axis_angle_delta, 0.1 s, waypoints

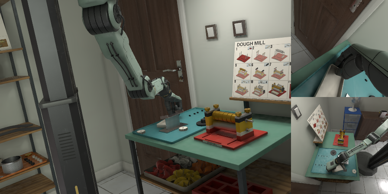R 442 633 788, 1 1 -100, 72 70 2, 9, tips 19 42 149, 31 70 150, 8 70 150, -13 48 78. Base. Camera -1 -1158 1300, 16 97 -20, 97 -19 -16

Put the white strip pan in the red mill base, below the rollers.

position: 0.0 0.0 4.0; rotation: 0.01 -0.01 1.00 5.6; gripper: 0.8; thumb: 0.0 0.0 0.0; index: 0.0 0.0 0.0; middle: 0.0 0.0 0.0; ring: 0.0 0.0 0.1
base: 0.0 0.0 0.0
